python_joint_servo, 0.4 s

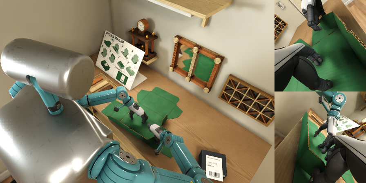R joints 46 48 -81 97 87 -20 -39, 405 -110 44, 10 23 -97, 37 89 26, 30, tips 16 16 107, 16 77 108, 6 44 74. L joints 29 13 -40 78 49 -62 -40, 448 37 17, 1 0 -100, -35 94 0, 56, tips 15 -9 124, 21 -81 125, 4 -79 125. Torso joints 443. Base. Camera -79 -398 1000, 53 44 -73, 64 -77 0
right.servo_j([0.798, 0.832, -1.419, 1.691, 1.513, -0.354, -0.686])
right.gripper.move(0.030)
right.move_thumb(0.016, 0.016, 0.107)
right.move_index(0.016, 0.077, 0.108)
right.move_middle(0.006, 0.044, 0.074)
left.servo_j([0.509, 0.222, -0.699, 1.370, 0.848, -1.083, -0.697])
left.gripper.move(0.056)
left.move_thumb(0.015, -0.009, 0.124)
left.move_index(0.021, -0.081, 0.125)
left.move_middle(0.004, -0.079, 0.125)
torso.move(0.443)
base.move(0.000, 0.000, 0.000)

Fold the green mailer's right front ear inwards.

right.servo_j([0.825, 0.657, -1.383, 1.555, 1.740, -0.571, -1.043])
right.gripper.move(0.029)
right.move_thumb(0.016, 0.016, 0.106)
right.move_index(0.016, 0.077, 0.107)
right.move_middle(0.007, 0.044, 0.074)
left.servo_j([0.498, 0.220, -0.702, 1.340, 0.857, -1.063, -0.723])
left.gripper.move(0.054)
left.move_thumb(0.015, -0.012, 0.124)
left.move_index(0.021, -0.081, 0.126)
left.move_middle(0.004, -0.081, 0.125)
